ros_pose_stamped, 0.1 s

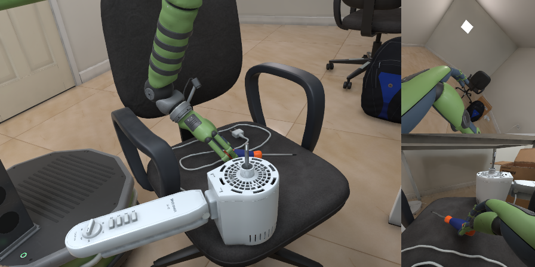R 220 -629 478, 40 -35 -84, -64 -77 2, 22, tips 30 47 144, 23 88 144, 5 80 144. L 533 -87 1014, 38 -88 -27, -92 -36 -12, 118, tips 15 27 141, 23 -110 144, 6 -110 144. Camera -432 -980 987, 72 47 -52, 50 -86 -10
right_pose: {position: {x: 0.2201, y: -0.6288, z: 0.4779}, orientation: {x: 0.904, y: -0.322, z: 0.260, w: 0.103}}
right_gripper: {position: 0.0216}
right_thumb: {thumb_x: 0.0300, thumb_y: 0.0472, thumb_z: 0.1442}
right_index: {index_x: 0.0228, index_y: 0.0876, index_z: 0.1442}
right_middle: {middle_x: 0.0051, middle_y: 0.0800, middle_z: 0.1440}
left_pose: {position: {x: 0.5328, y: -0.0866, z: 1.0141}, orientation: {x: 0.638, y: -0.478, z: 0.524, w: 0.300}}
left_gripper: {position: 0.1181}
left_thumb: {thumb_x: 0.0151, thumb_y: 0.0275, thumb_z: 0.1409}
left_index: {index_x: 0.0232, index_y: -0.1102, index_z: 0.1438}
left_middle: {middle_x: 0.0061, middle_y: -0.1103, middle_z: 0.1437}

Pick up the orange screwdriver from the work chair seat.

right_pose: {position: {x: 0.2203, y: -0.6285, z: 0.4770}, orientation: {x: 0.905, y: -0.322, z: 0.259, w: 0.103}}
right_gripper: {position: 0.0071}
right_thumb: {thumb_x: 0.0284, thumb_y: 0.0727, thumb_z: 0.1375}
right_index: {index_x: 0.0226, index_y: 0.0750, index_z: 0.1432}
right_middle: {middle_x: 0.0061, middle_y: 0.0668, middle_z: 0.1405}
